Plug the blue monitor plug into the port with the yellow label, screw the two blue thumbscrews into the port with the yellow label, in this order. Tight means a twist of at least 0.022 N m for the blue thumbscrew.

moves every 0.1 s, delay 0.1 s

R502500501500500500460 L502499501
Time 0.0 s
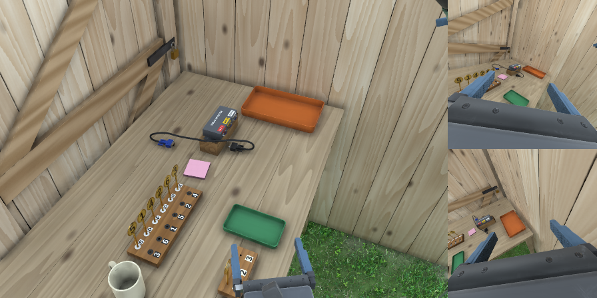C544 R657619502440550563572500569110e598552396 L518657343491507599600498509110e564738206

R495500501501499499460
R485500501502498497460 L501498501
R472501500503496494465
R461502500505493491500 L501499500
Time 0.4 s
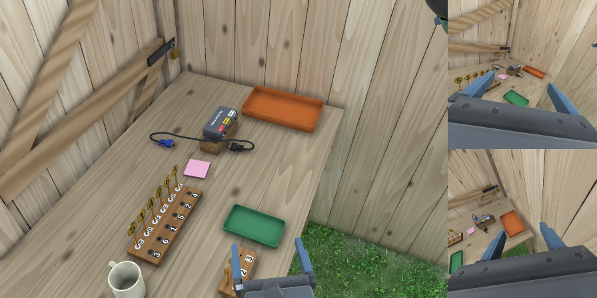C544 R652619502440550562571496571060e595554394 L518657343491507599600498509110e565738206

R458503500506492489500e457543479
R460504500506492489500e452553486
R464506501506492490500e452559492
R464506502506491490500e456561492 L502498502
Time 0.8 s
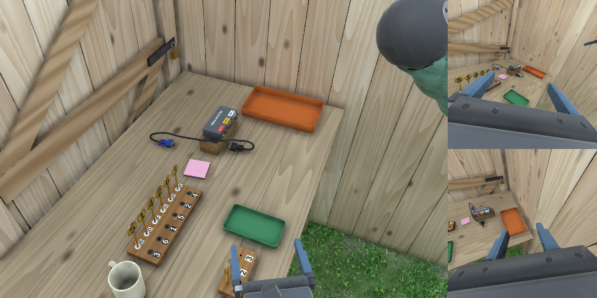C544 R634620502442555560560478577056e579570386 L518657343491507599600498509110e565738206

R463506501506491489500e458566492
R463506500506490489500e463564490
R463507500507489488500e468566492
R463509500507489488500e474561488
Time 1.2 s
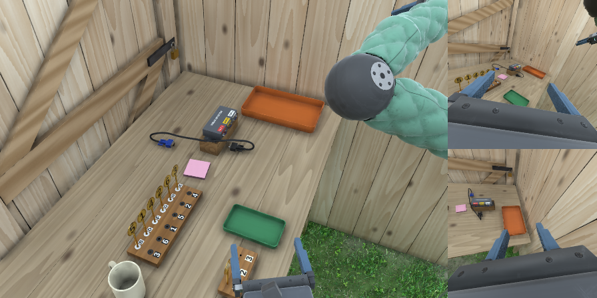C544 R616624502444560557542462582056e562596384 L518657343491507599600498509110e564738206

R462509500507488488500e477562490 L502498501
R463509500507487487500e479564493
R462511501507487487500e482569497
R461511500507486487500e487561493
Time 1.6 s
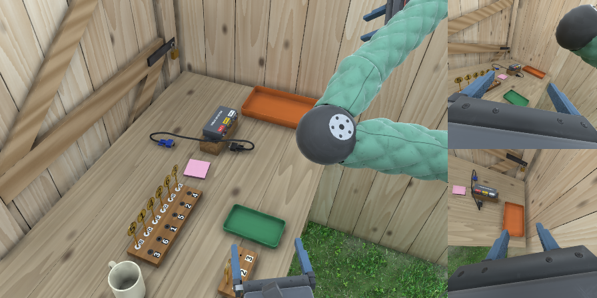C544 R599628502446565554518446583056e552622382 L518657343491507599600498509110e564738206

R458512500508484485500e490564495
R455513499508483485500e493561493
R453516500508481484500e496563500
R452515500508480484500e499558502
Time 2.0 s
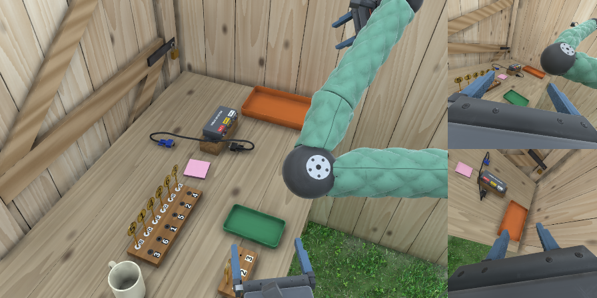C544 R579634501450571549485437576056e547647382 L518657343491507599600498509110e564738206

R452517500508479483500
R452517499507478484500
R454518499507478485500
R454517499507477485500
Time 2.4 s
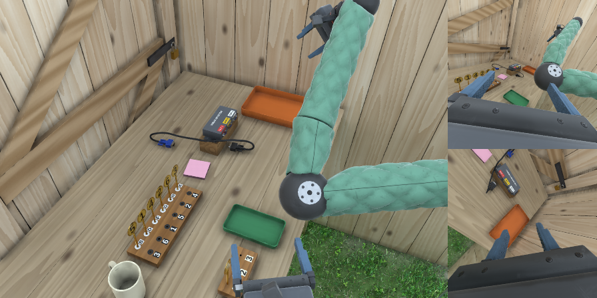C544 R557642501455579542446438557056e547666381 L518657343491507599600498509110e565737206

R455518500506477485500
R456519500506477486500
R457519500506477487500
R456520499505476487500
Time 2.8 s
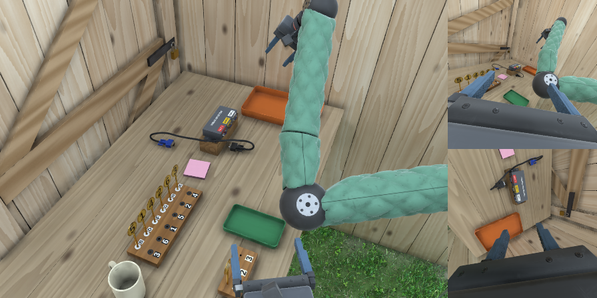C544 R536651500460585535417450527056e548675381 L518657343491507599600498509110e565737206

R457519499504476488500
R457520499504475488500
R459520499504475489500
R459521500504475490500
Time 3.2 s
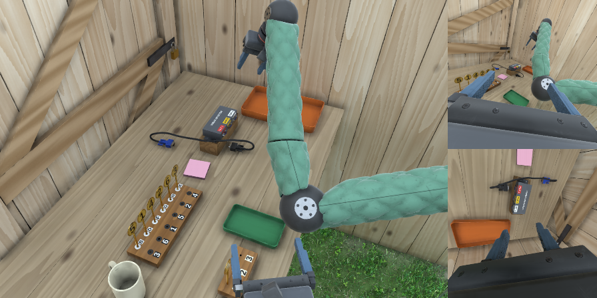C544 R516660499467590527406468490056e549682384 L518657343491507599600498509110e565737206

R458522500503475490500
R457524500503474490500e499502511
R458525500503474492500e498497509
R458524499502474492500
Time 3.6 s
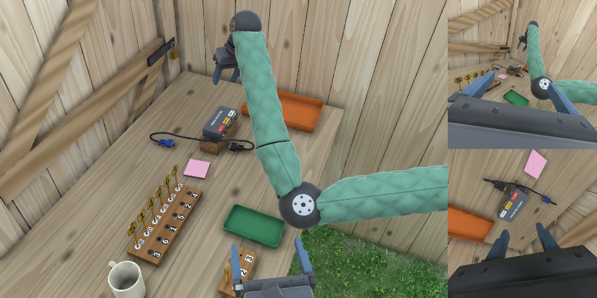C544 R497671499473594519413484453056e549685388 L518657343491507599600498509110e565738206

R458526499502473492500
R458530500502473493500
R458532501501473494500
R457534500501473494500
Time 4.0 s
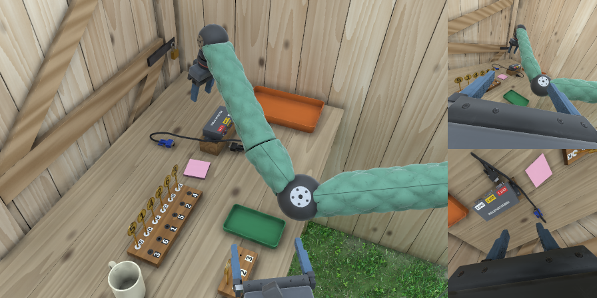C544 R477684498479597512438496422056e550686395 L518657343491507599600498509110e564738206

R459536501500476496500
R463538501500480497500
R469537502500487499500
R476535502500495501500e502499520
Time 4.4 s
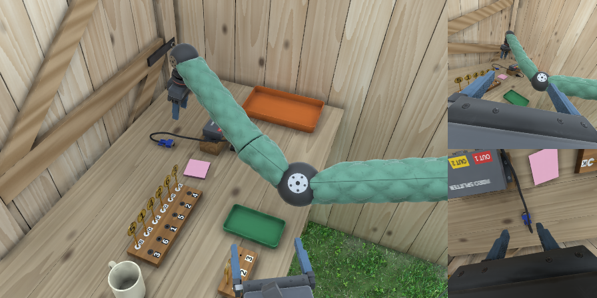C544 R459702498484599505468500405056e551687407 L518657343491507599600498509110e565738206

R485529502500499501500
R491523502
R496514503
hold
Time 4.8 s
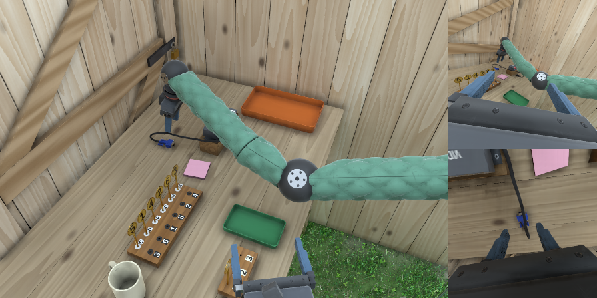C544 R452715499484599505471500404056e552688411 L518657343491507599600498509110e564738206

hold
hold
hold
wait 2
R503498501
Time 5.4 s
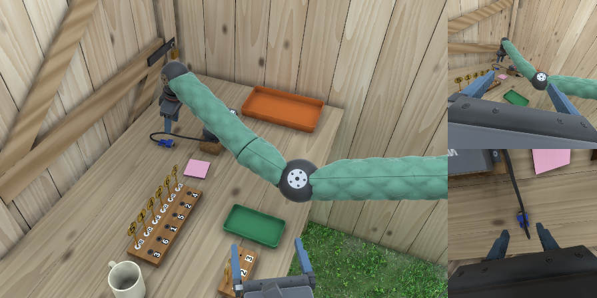C544 R452716499484599505470500404056e552689412 L518657343491507599600498509110e564738206

R503497501
hold
hold
R501500501
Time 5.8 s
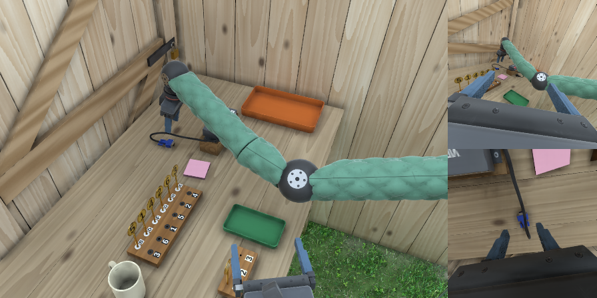C544 R453715499484599505470500404056e552689412 L518657343491507599600498509110e564738206

R497506502500501500500
R494512503500503500500
R494518503
R496522503
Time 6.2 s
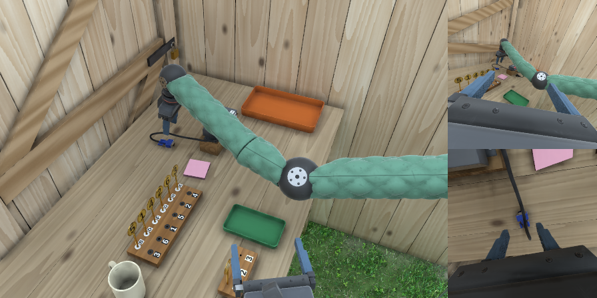C544 R450719500484599505468500405056e552689413 L518657343491507599600498509110e564738206

R497524502
R498523501
R498522501
R498521501
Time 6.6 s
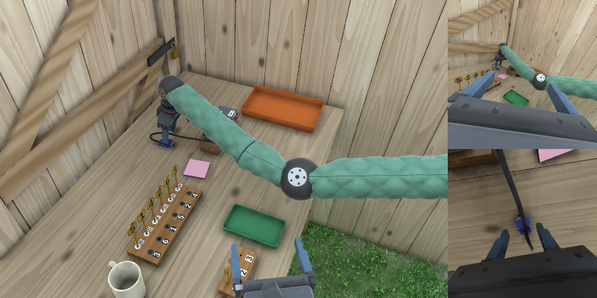C544 R448730500484599505468500405056e553692416 L518657343491507599600498509110e564738206

R498518502
R500514502
R501507501
hold
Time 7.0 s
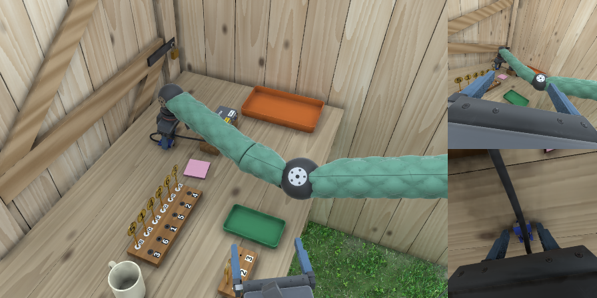C544 R447738501484599505468500405056e554695418 L518657343491507599600498509110e564738206

hold
R502498500500500501460
R502498500500500500460
R501498501500500500460
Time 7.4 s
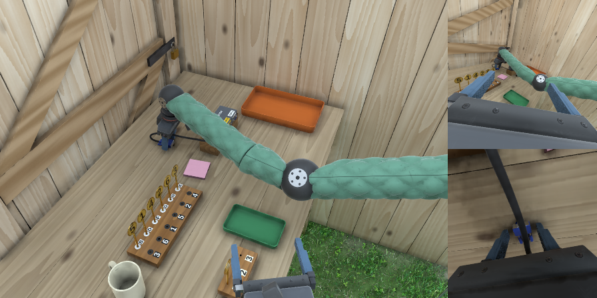C544 R447738501483598505468500405056e555695418 L518657343491507599600498509110e565738206

R501498501500500500460
R502499500500500500466
R502499500
hold
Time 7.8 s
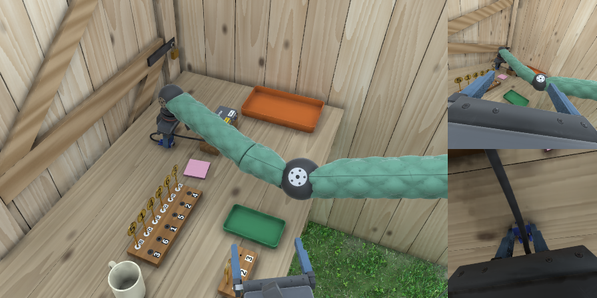C544 R447738501484598505468500405033e555695418 L518657343491507599600498509110e564738206

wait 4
R502497500e500491510 L501497501
R502492500e500486510 L501492501e500495503
R502484500e501480511 L502484500e500488503
R502478501e501476512 L503478500e499482503
R502473501e501473512 L503473501e496480504
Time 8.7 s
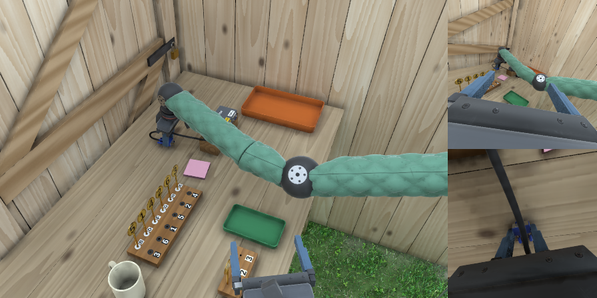C544 R447735501484599505468500405033e554691418 L518653343491507599600498509110e564734206

R502474501e501473513 L501474501e496480505
R502479501e502476513 L501479501e499483504
R502481501e502477513 L501481501e500484504
R502479500e501475512 L501479501e499483504
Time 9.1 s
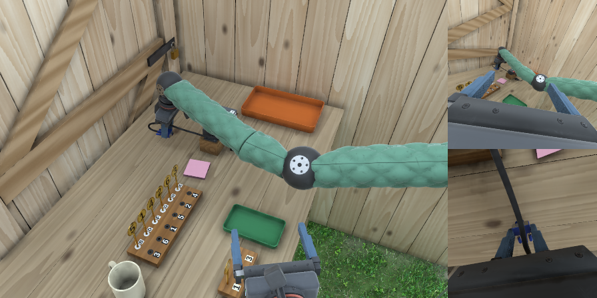C544 R447725501484598505468500405033e554682418 L518643343491507599600498509110e564725206

R502479500e501475512 L502479501e499483504
R502479500e501475513 L502479501e499483504
R502479501e502475513 L502479501e499482504
R502480501e502476513 L502480501e500483504
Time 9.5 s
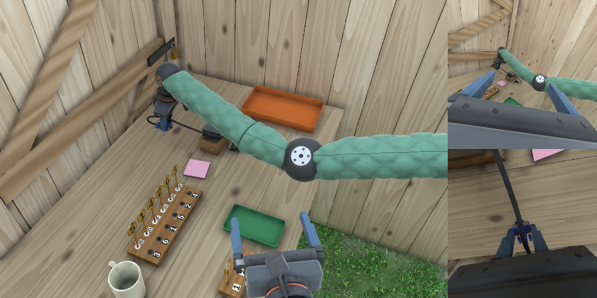C544 R447716501484599505468500405033e554673417 L518635343491507599600498509110e563716206

R502481501e502475513 L501481501e501484504
R502485500e502477514 L501485501e503486503
R502491500e502484514 L502491501e502493503
hold
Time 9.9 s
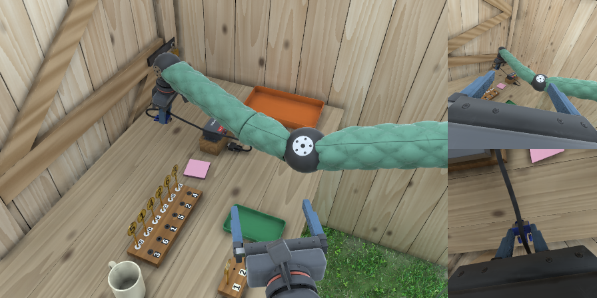C544 R447709501484598505468500405033e554665417 L518627343491507599600498509110e564708206

hold
hold
hold
R510491500
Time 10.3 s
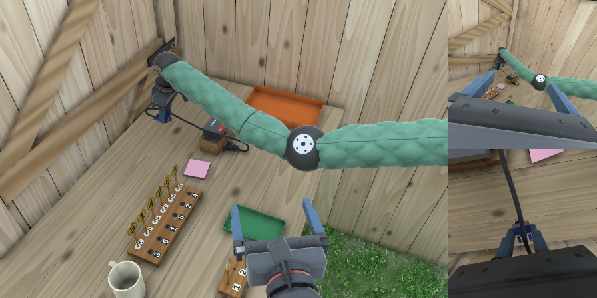C544 R447708501484599505468500405033e554665418 L518627343491507599600498509110e565708206

R519484499500502501500 L502498500
R527479498500509503500
R533478498500517505500
R535481499499523506500
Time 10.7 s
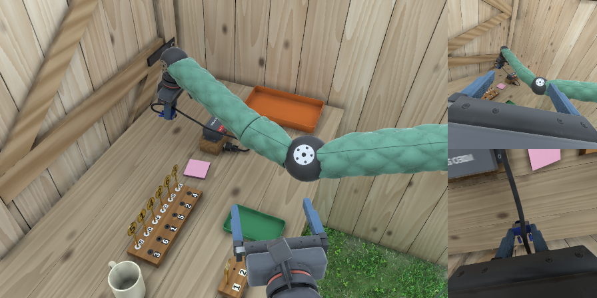C544 R454703500481598506463499407033e554669409 L518627343491507599600498509110e565708206

R535484500497525506500
R533489500496526506500e501505476
R531492501496526507500e500502477
R529493500496526507500
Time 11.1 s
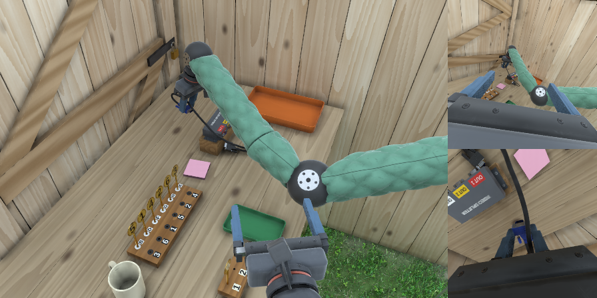C544 R469697500475596511432491427033e555674394 L518627343491507599600498509110e565708206

R529495500495527506500
R528497499494526506500e505513491
R528499500493526506500e510524498
R526501500492526505500e511527503
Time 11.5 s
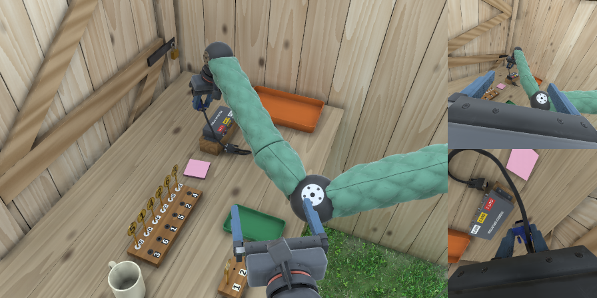C544 R481695499470594515411478460033e556677385 L518627343491507599600498509110e565708206

R525502501492526505500e511524503
R524503500492526505500e509519501
R523502500492525504500e508516501
R523504500491525503500e506513502
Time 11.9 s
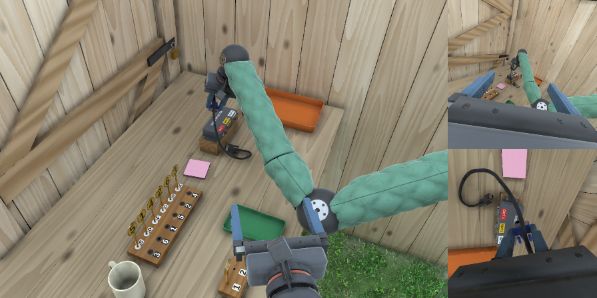C544 R491696499469594517405468501033e561687384 L518627343491507599600498509110e565708206

R523506501491526503500e507514504
R521506500491525502500e507513504
R520507501491525501500e507513506
R520507501491525500500e503506504
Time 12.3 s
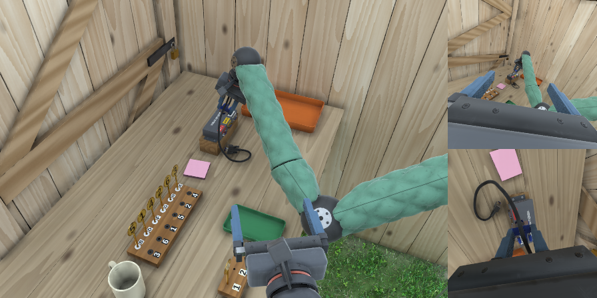C544 R501699499471594516415467540033e564693383 L518627343491507599600498509110e565708206

R519508501491525499500e503506504
R517508500491526498500e504508507
R517510501491526497500e501503505
R515509501491525496500
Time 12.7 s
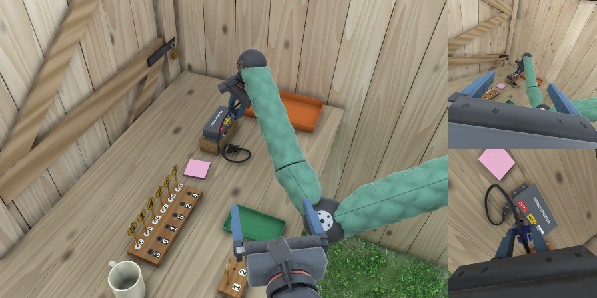C544 R509703499478597513438476574033e566697385 L518627343491507599600498509110e565708206

R514510501492525496500
R513510501493524494500
R512511501493525493500e492486502
R510511502494525492500e491483503
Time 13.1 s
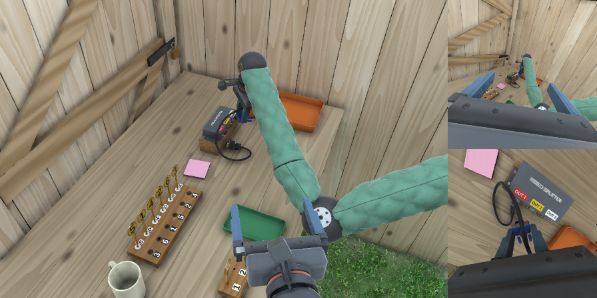C544 R514708499489599507469490595033e564694385 L518627343491507599600498509110e565708206

R508512502495525491500e494488507
R506512503495525490500
R504514503495524490500
R501513503497524489500
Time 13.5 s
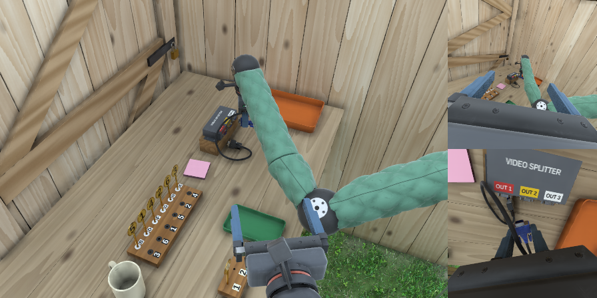C544 R518714500504600500508500600033e561689387 L518627343491507599600498509110e565708206

R497513504498523488500
R493511505498515492500
R492510506499508496500
R495504503
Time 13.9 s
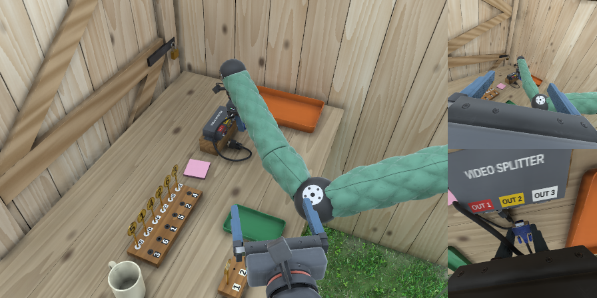C544 R516720501519598492538500592033e560686394 L518627343491507599600498509110e565708206

R499500501
hold
hold
hold
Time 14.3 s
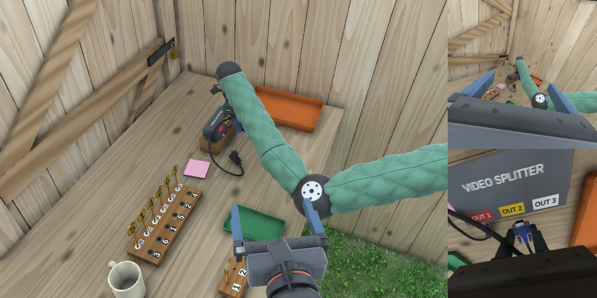C544 R514721502520598491540500591033e560686395 L518627343491507599600498509110e565708206

R500499502
R498499501500501500500
R496499500
R496499501
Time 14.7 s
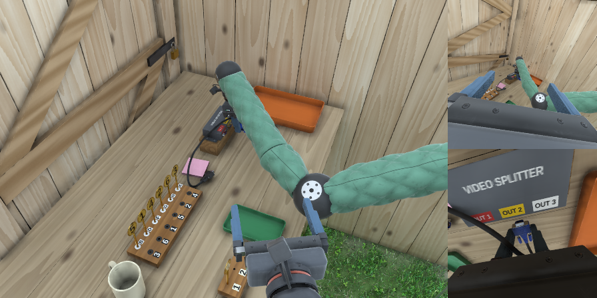C544 R514722502520598491541500591033e559685395 L518627343491507599600498509110e565708206

R496499502
R496499503
R497499503
R499499502
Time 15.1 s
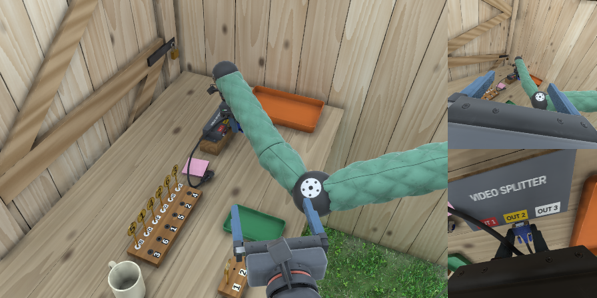C544 R511722503520598491541500591033e559684397 L518627343491507599600498509110e565708206

R499499501
R499498501
R500497501
R500496501
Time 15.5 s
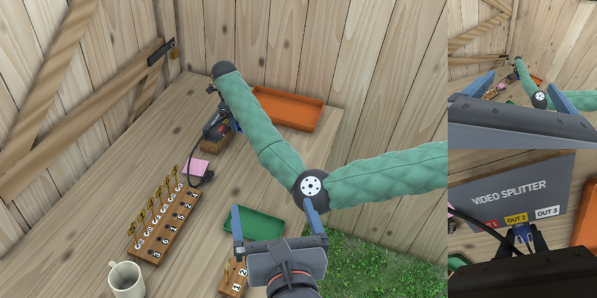C544 R510722503520598491541500591033e559684398 L518627343491507599600498509110e565708206

R499496502500500501500
R498497502
R497498502
R496498503
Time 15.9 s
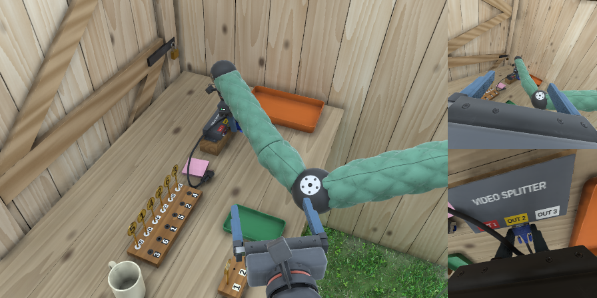C544 R510722503521597491541500591033e559684398 L518627343491507599600498509110e565708206

R495498504
R494498504
R493498504 L501499502
R493498505
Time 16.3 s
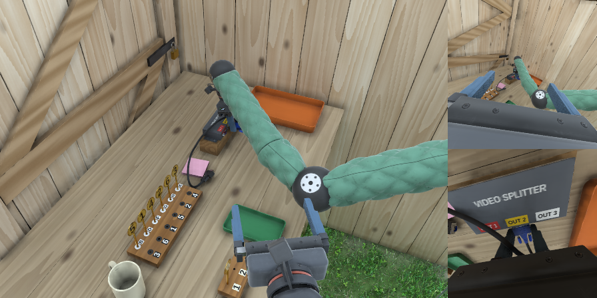C544 R510721503521597490541500591033e559683400 L518627343491507599600498509110e565708206

R501499501500500501500 L501499501
R501499501501500502500
hold
hold
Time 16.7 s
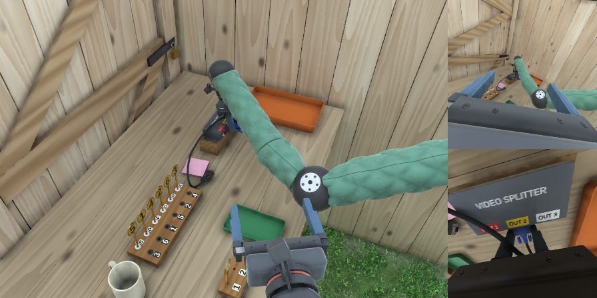C544 R509722504521597490541500591033e559683399 L518627343491507599600498509110e565708206

hold
hold
R502498501
R503498500
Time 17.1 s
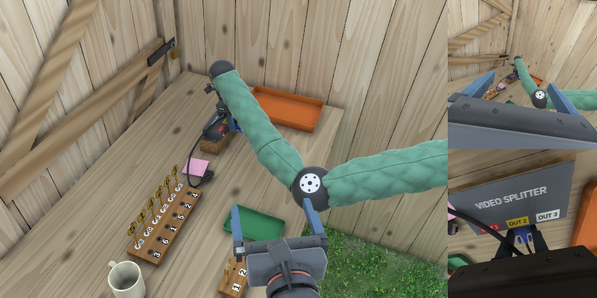C544 R509722504520597491541500591033e559683399 L518627343491507599600498509110e565708206

hold
hold
hold
R502498500
hold
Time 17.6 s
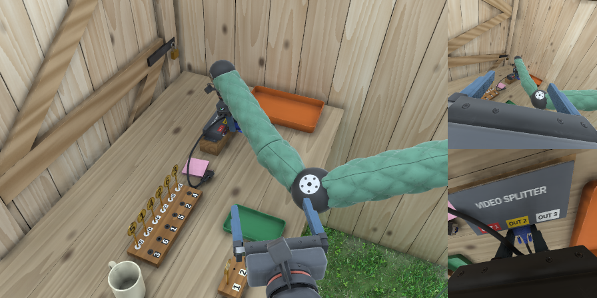C544 R509722504520598491541500591033e559683398 L518627343491507599600498509110e565708206

hold
hold
R502498500500500500513
hold
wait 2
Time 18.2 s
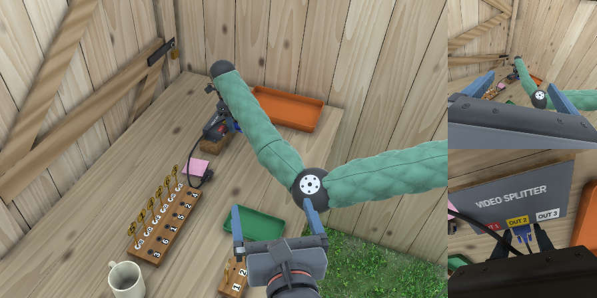C544 R509721503520598491541500591046e559683398 L518627343491507599600498509110e565708206

Re498495504
Re493483500
R501499501e488471497
Re487467496
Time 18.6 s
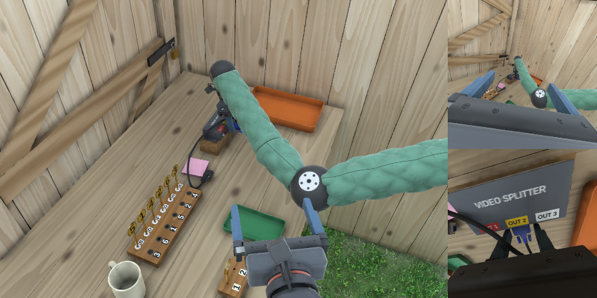C544 R509722504520598491541500591046e557680397 L518627343491507599600498509110e565708206

Re489469498
Re491469499
Re491467501
Re492467503
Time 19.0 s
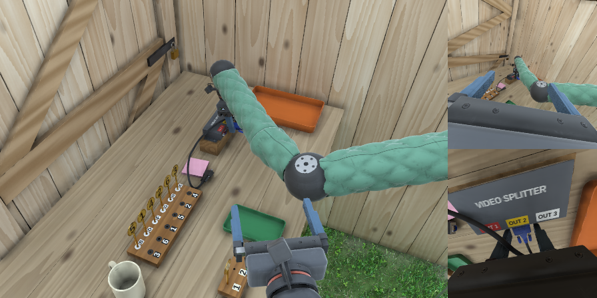C544 R509722503520598491541500591046e552665394 L518627343491507599600498509110e565708206

Re493468505
Re494468507
Re495470510
Re496468511
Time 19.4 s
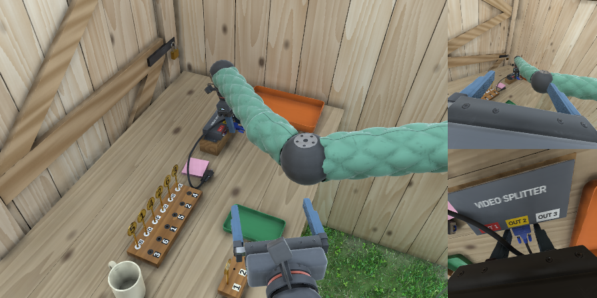C544 R509722504520598491541500591046e548650394 L518627343491507599600498509110e565708206

Re497468513
Re498470514
Re499472516
Re500473516
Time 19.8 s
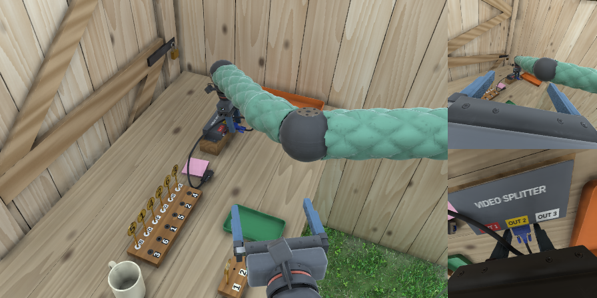C544 R509722504520598491541500591046e547634396 L518627343491507599600498509110e565708206

Re502472517
Re502475521
Re503478522
R502498500501500502500e503481514
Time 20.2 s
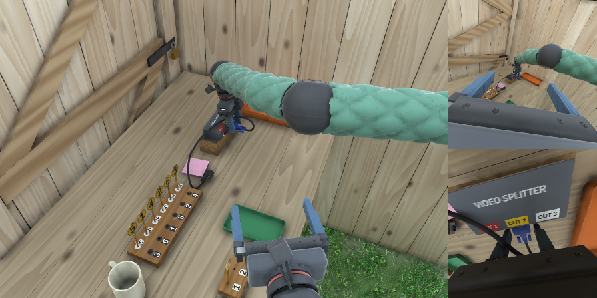C544 R509722503520598491541500591046e547619402 L518627343491507599600498509110e565708206

R506500499502500504500e501493503
R510501496502500506500e500497494
R515503494503500507500e500495490
R519504493504500508500
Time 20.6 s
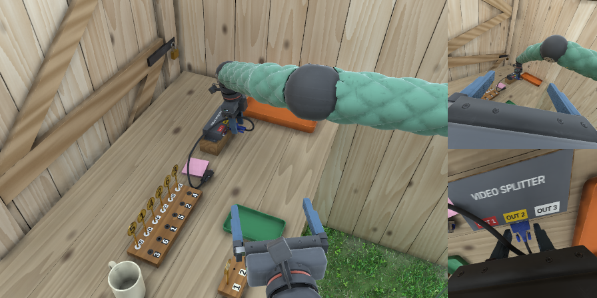C544 R512722502513599494541500591046e548610402 L518627343491507599600498509110e565708206

R520504493504500509500
R517504494503500507500
R514503496503500506500
R509501497502500504500
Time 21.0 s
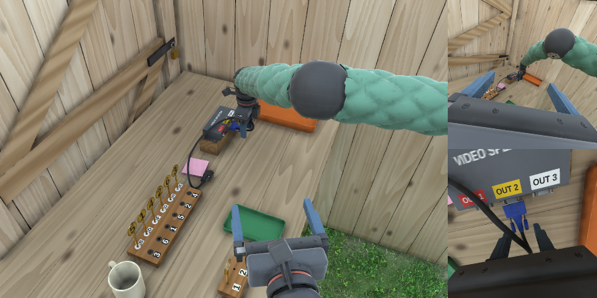C544 R519724499502600500541500591046e549605395 L518627343491507599600498509110e565708206

hold
Re499505506
R501499501500500500472
hold
